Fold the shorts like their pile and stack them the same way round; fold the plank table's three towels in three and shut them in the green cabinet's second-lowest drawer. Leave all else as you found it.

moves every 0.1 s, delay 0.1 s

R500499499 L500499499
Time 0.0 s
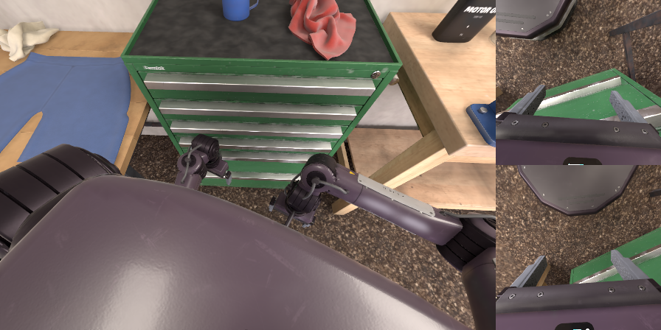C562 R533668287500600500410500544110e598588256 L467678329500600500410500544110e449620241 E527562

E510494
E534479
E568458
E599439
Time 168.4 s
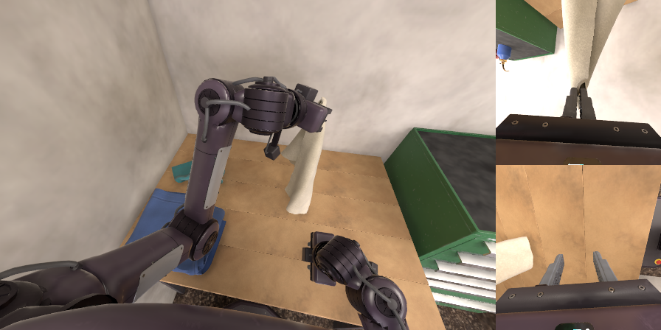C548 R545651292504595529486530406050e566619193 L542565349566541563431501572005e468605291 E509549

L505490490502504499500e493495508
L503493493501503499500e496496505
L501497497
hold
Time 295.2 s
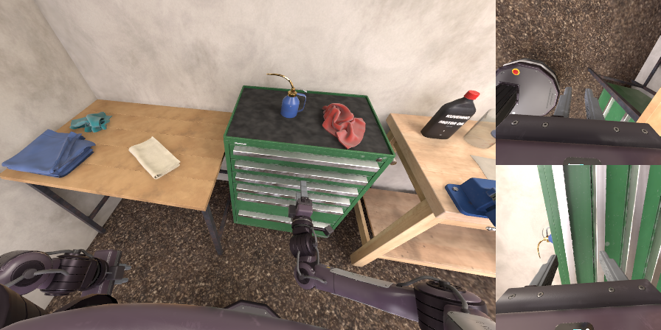C548 R550653354514500599500600500070e593612256 L406668283503598519494481598022e373549222 E509549

R500521499e499521500 L501521499e499520503
R500524499e497522500 L501524499e499521505
R501523499e498521500 L500523499e499521503
R501521499e499520500 L500520499e500520501
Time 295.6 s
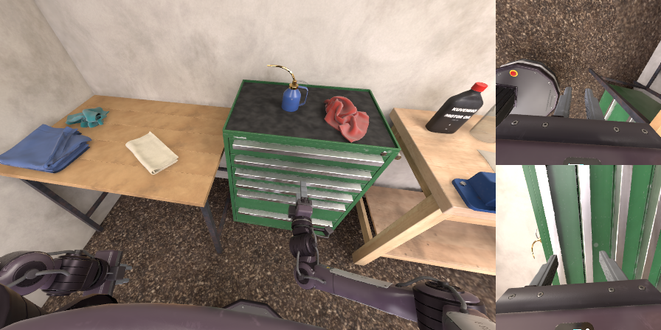C548 R550654354514500599500600500070e592612255 L406669283503598519494481598022e372549223 E509549

R501519499e500520500 L501519499e500519500
R501519499e500520500 L501519499e500520500
R501519499e500520500 L501519499e500520501
R501520499e500520500 L500519499e500519501
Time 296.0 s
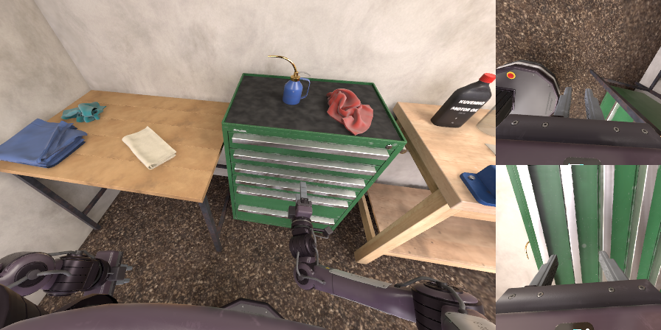C548 R550655354514500599500600500070e592612255 L406670283503598520494481598022e372549223 E509549

R501519499e500520501 L500518499e500520500
R500519499e500520501 L501519499e500520500
R501520499e499521500 L501521499e500521501
R501520499e499520500 L500520499e500521501
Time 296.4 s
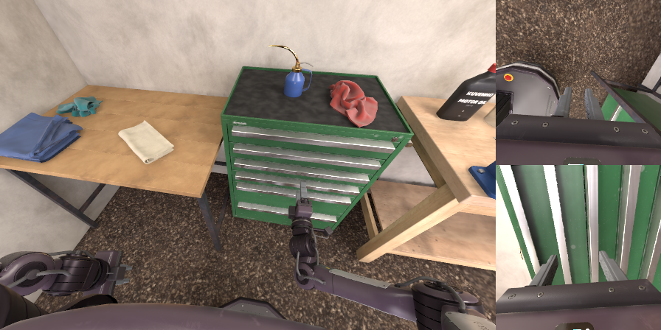C548 R550655354514500599500600500070e592612256 L406669283503598520494481598022e372549223 E509549

R500519499e500519500 L500518500e500519501
R500518499e500519501 L501518499e500519501
R501518499e500520500 L501518499e500520500
R501518500e500520500 L501518499e500520500
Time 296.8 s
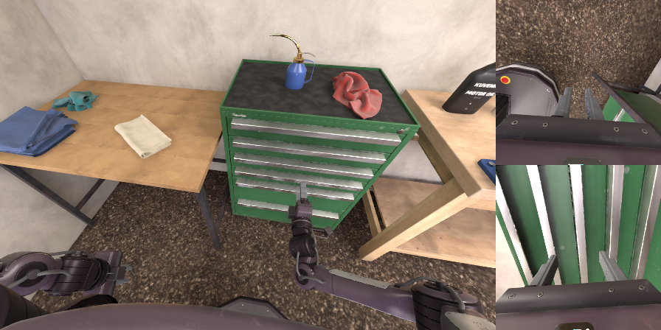C548 R550655354514500599500600500070e591612255 L406670283503598519494481598022e372549223 E509549

R501518499e500520501 L501518499e500520500
R501520499e500520501 L500520499e500520501
R500520499e500521500 L500520500e500520501
R500521499e499521500 L501521499e500521501
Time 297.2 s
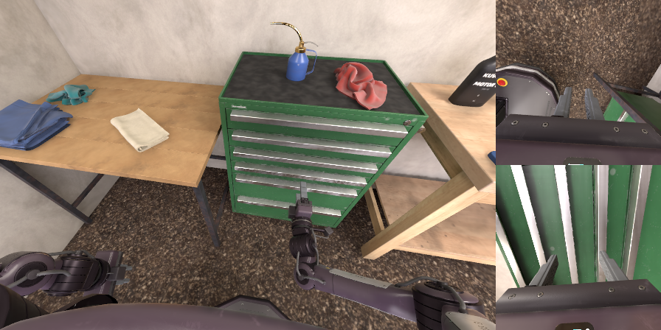C548 R550655354514500599500600500070e592612256 L406670283503598519494481598022e372549223 E509549

R501520499e499520500 L501520499e500521500
R501518499e500519500 L500518500e500519500
R500518499e500519500 L500517499e500518500
R500519500e499520500 L501519499e500519501
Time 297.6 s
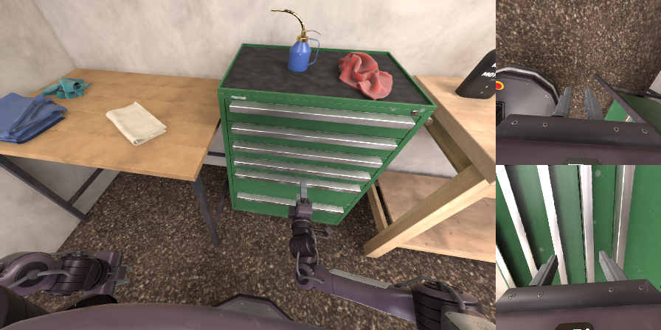C548 R550655354514500599500600500070e592612255 L406670283503598520494481598022e372549223 E509549

R501518500e500520501 L501519499e500519500
R501519499e501520501 L500519500e500520500
R501521499e500521500 L500520499e500521501
R500520499e499521500 L500520499e500521500
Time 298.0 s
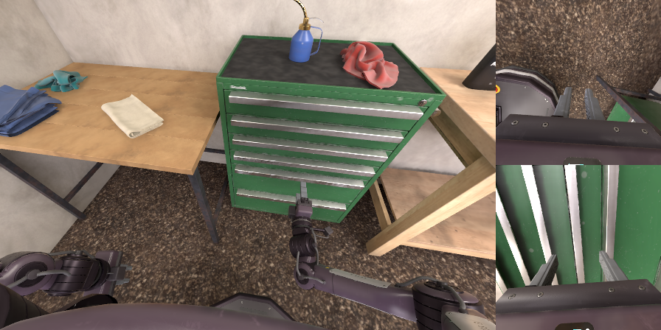C548 R550654354514500599500600500070e592612256 L406670283503598519494481598022e372549223 E509549

R500520499e499520500 L501520499e500520501
R500518499e500519500 L501518500e500519501
R501518499e500519500 L500518500e500519500
R501518500e500519501 L500518499e500519500
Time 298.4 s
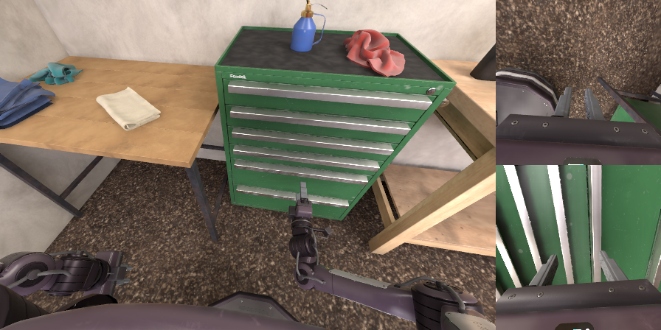C548 R550655354514500599500600500070e592612255 L406670283503598519494481598022e372549223 E509549

R501519500e500520501 L501519499e500519500
R500520499e500521500 L501519499e500520500
R500519499e501520500 L500518500e500520499
R501516499e502519500 L500516500e501520496
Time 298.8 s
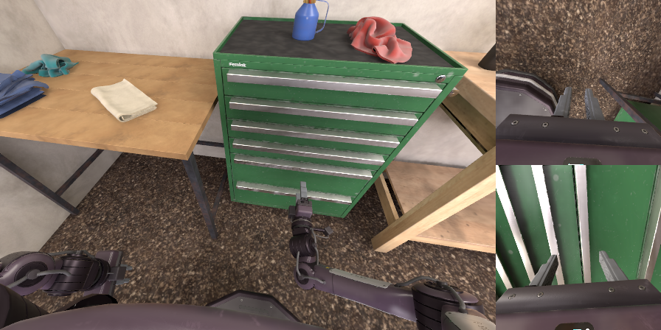C548 R550655354514500599500600500070e592612256 L406669283503598519494481598022e372549223 E509549

R501512500e503516501 L501512500e501517495
R500508499e501511501 L501509499e501511498
R500505499e500507500 L501506499e500506500
Le500502501
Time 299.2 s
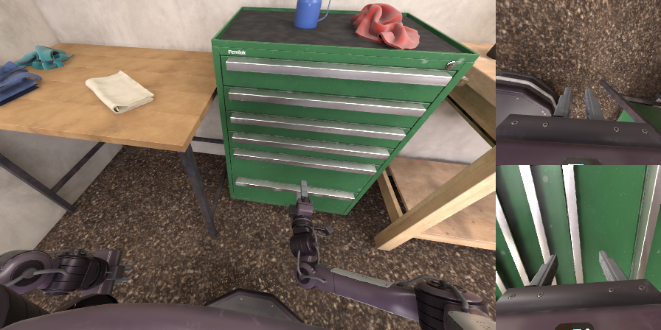C548 R550653354514500599500600500070e593612256 L406668283503598519494481598022e373549221 E509549

hold
hold
R500501499
hold
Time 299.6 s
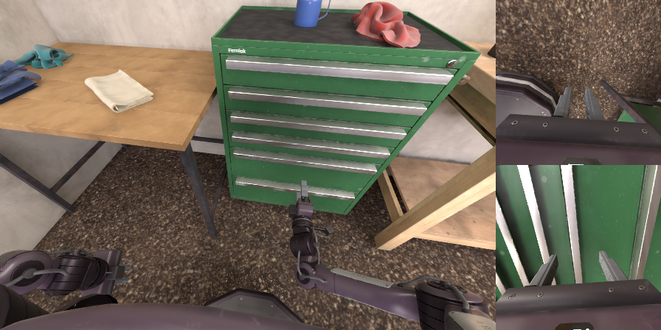C548 R550653354514500599500600500070e593612256 L406668283503598520494481598022e373549222 E509549

E501499
E516494
E542484
E567476
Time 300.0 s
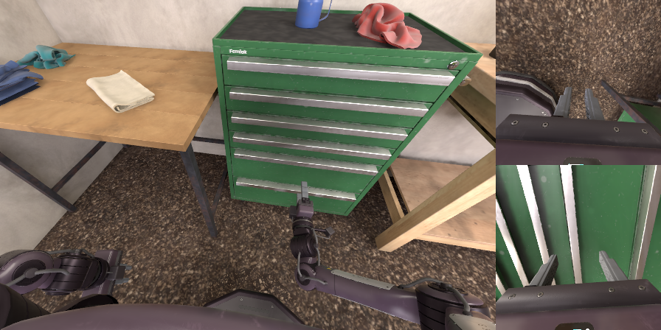C548 R552653353516500599500600500070e593612254 L407668284503598519495481598022e373549224 E510548

E574473
E559478
hold
hold
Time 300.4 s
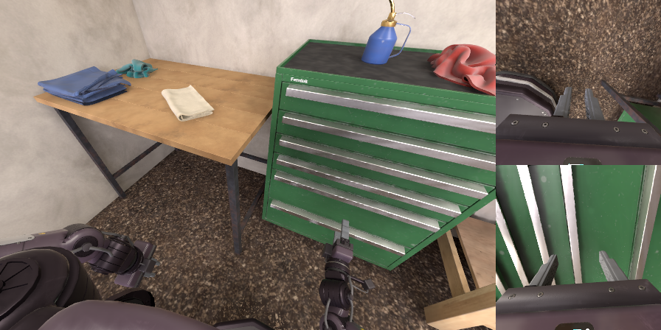C542 R584655333543500591500600500070e596614226 L425670307508598518523481595022e376551258 E526542

hold
hold
hold
hold
R501499501500500500490
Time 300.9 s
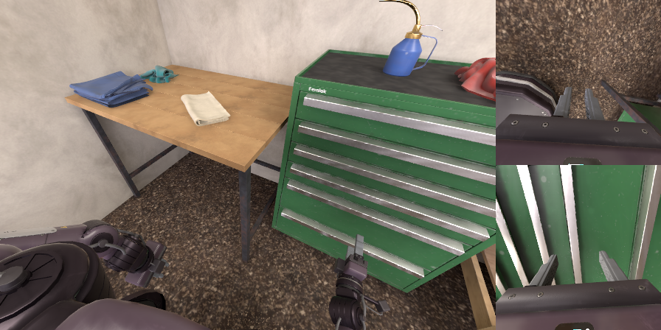C541 R589656328547500588500600500070e596614221 L430671310509598517528481594022e378552264 E529541

R503497506e498501500
R507495513e497502500
R510494520
R513493526
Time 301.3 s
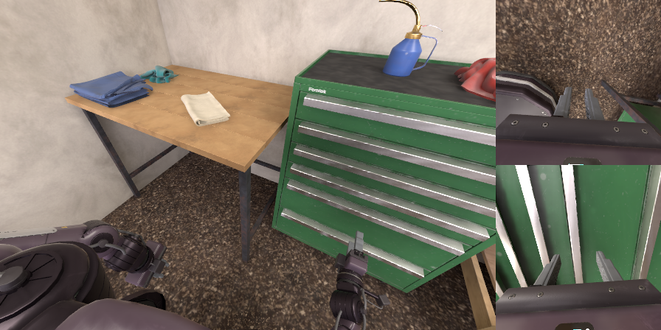C541 R591655333547500588500600500060e595615221 L430671310509598517528481594022e378552264 E529541

R515493528
R514495527
R514497527
R514498527
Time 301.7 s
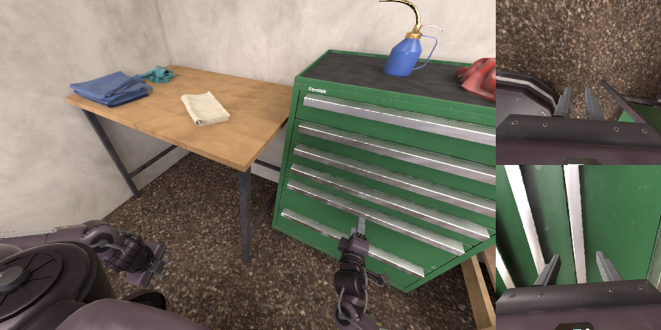C541 R597652345547500588500600500060e594614227 L430671310509598517528481594022e378552264 E529541

R515498527
R515499526
R512500521
R509499515
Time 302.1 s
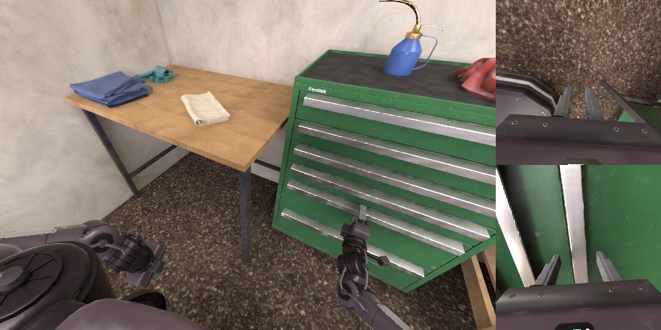C541 R604652357547500588500600500060e590613235 L430671310509598517528481594022e378552264 E529541

R505499508
hold
R501499499
hold
